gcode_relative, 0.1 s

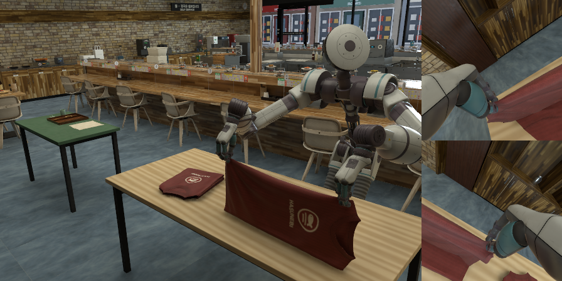R 849 -208 307, -5 0 -100, 100 -1 -5, 0, tips 23 50 153, 31 67 155, 4 58 153. L 867 392 292, -5 0 -100, -100 1 5, 0, tips 22 -45 154, 31 -63 155, 6 -65 154. Base. Camera 2020 899 909, -66 -69 -30, -71 70 -4

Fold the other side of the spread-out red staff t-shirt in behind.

T1 G91 G1 X2.6 Y-0.1 Z-8.6
T2 G91 G1 X2.1 Y0.1 Z-4.5 A0.0 B0.0 C0.0 S0.3
